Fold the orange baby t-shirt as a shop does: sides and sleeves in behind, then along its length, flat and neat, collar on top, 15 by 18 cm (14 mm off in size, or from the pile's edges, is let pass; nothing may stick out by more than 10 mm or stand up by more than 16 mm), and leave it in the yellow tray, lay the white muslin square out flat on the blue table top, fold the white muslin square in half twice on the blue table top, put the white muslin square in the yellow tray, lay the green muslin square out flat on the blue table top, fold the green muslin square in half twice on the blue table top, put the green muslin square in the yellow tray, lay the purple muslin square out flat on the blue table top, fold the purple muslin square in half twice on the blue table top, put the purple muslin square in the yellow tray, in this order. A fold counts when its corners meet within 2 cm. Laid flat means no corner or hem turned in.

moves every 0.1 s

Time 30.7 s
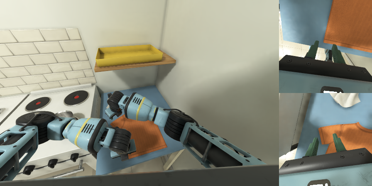C540 R457637348475594523568500573045e540585302 L480647295497599511596500527042e407579296 E497540

R491535497 L502517499499501500500
R492530497 L501515499499501499500
R495519497e493502496 L500509499499500499500
Re499494503 L500503500
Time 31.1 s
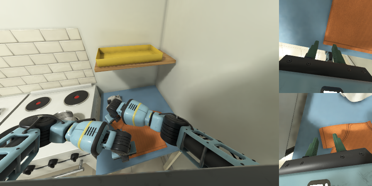C540 R454647348475594523568500573045e535588299 L481652295497599510597500526042e407582295 E497540

Re502490506
R499506500 L501503500
R496516498 L500508500499500500500
R493521497 L500510499
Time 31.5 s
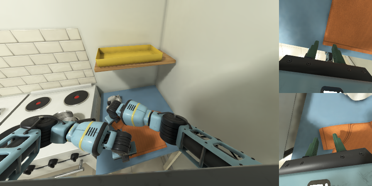C540 R453651347475594523568500573045e534586299 L481654295497600509597500526042e407583294 E497540

R493519497 L501509499499500500500
R496513498 L501506500
hold
hold
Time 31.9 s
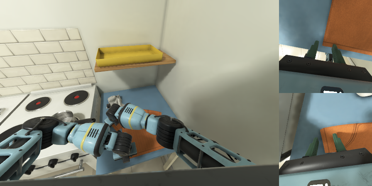C540 R451656347475594523568500573045e530588296 L481656295497600508597500526042e408584294 E497540

hold
R500502500 L500502500501500500500
R500503500 L500503501503500500500
L500504502505500501500
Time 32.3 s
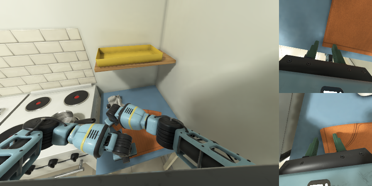C540 R451656347475594523568500573045e530588296 L481657296497599510597500526042e408585294 E497540

L499504502505500502500
L499503501503500501500
hold
L500500500
hold
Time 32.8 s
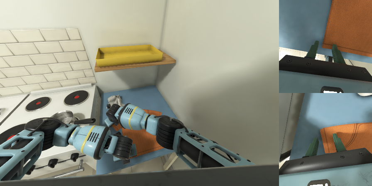C540 R451656347475594523568500573045e530588296 L481658296496599515597500526042e409586293 E497540

hold
Re500494504
R499500500
Re500492505
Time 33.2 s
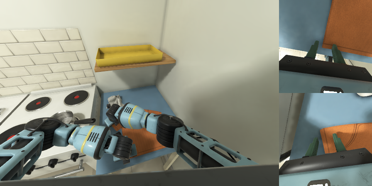C540 R451656347475594523568500573045e530586297 L481658296496599515597500526042e409586293 E497540

R500501500 L500501500
R501502501 L500502500
R500503500 L500503500
R500503499 L500504500
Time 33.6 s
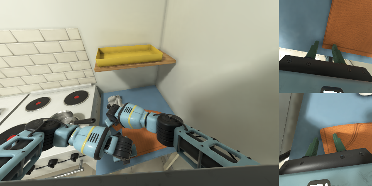C540 R451657347475594523568500573045e529585297 L481659296496599515597500526042e409586293 E497540

R500502500 L500503500
R500502500
hold
hold
hold
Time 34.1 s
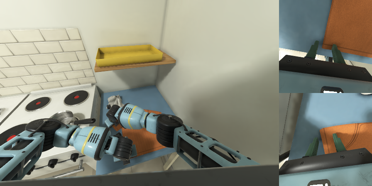C540 R451658347475594523568500573045e529586297 L481660296496599515597500526042e409586293 E497540

R500498501 L500499501
R500497501e505500509 L500498501e500501505
R500497501e511505516 L500498501501500500500e499507509
Re514512520 Le498515512
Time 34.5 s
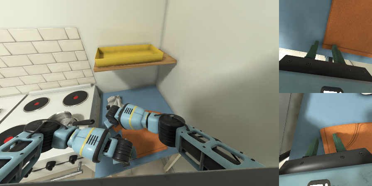C540 R451656344475594523568500573045e531585297 L481658293496599515597500526042e409586292 E497540

Re514514522 Le498518513
R499498502e512515521 Le498519513
R499499501e510516518 L499499500e499519512
R499499500e508514514 L500500500e500517510
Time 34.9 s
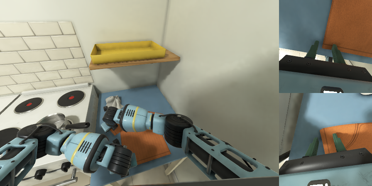C540 R452647333475594523568500573045e537582295 L482649283496599516597499526042e409585287 E497540

R500500500e505511510 Le501513507
R500501500e502507505 L500501500499500500500
L500500500
hold
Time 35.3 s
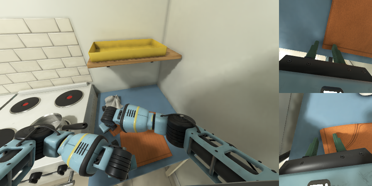C540 R452644331475594524568500573045e538583296 L482645280496599515597500526042e408586286 E497540

R500501500
hold
hold
R500502499 L500502500501500501500
R500503499 L500503500502500501500
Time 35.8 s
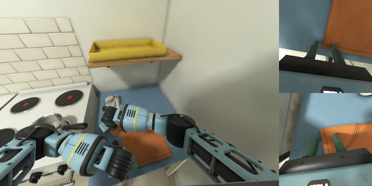C540 R452644331475594523568500573045e538583295 L482646280496599516597500526042e409586286 E497540

R500505499 L500503500502500501500
R500505500 L500503501502500501500
R500506500 L500503501503500501500
R500505499 L500503501503500501500
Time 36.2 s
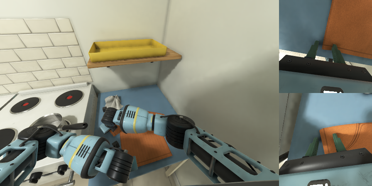C540 R452646331475594523568500573045e538584295 L482647281494598519597500526042e410587286 E497540

R500504499500500501500 L500503500502500501500
R500503500 L500503500502500501500
hold
R500502500 L500504500500500500500
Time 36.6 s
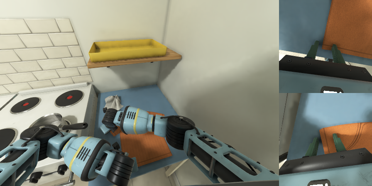C540 R452647331474594523568500573045e538584295 L482647281494597522597500526041e411587287 E497540

hold
hold
hold
Le504489508
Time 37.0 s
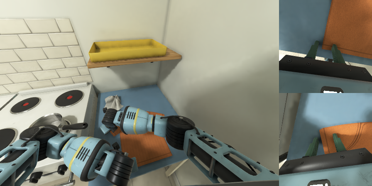C540 R452647331475594524568500573045e538584295 L482647281494597522597500526041e411587286 E497540

Le509477516
Le512472518
Le513472517
Le515471516
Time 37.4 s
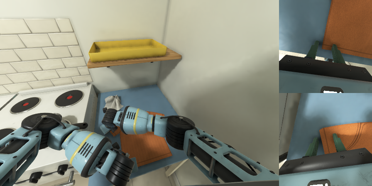C540 R452647331475594524568500573045e538584295 L482647281495597522597499526041e415576293 E497540

Le517470515
Le518471513
hold
Le506493503
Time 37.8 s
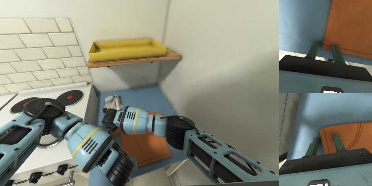C540 R452647331475594524568500573045e538584295 L482647281494597522597500526041e420565298 E497540

L499503500
hold
hold
R501502501499500500495 L500503501500500501495
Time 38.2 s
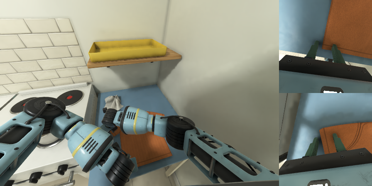C540 R452647331475594524568500573045e538584295 L482647281494597522597500526041e421564298 E497540

R502502502499500500491 L501503501500500501491
R502502502 L501503501
R502502502500500500495 L501503501499500501496
L502503501
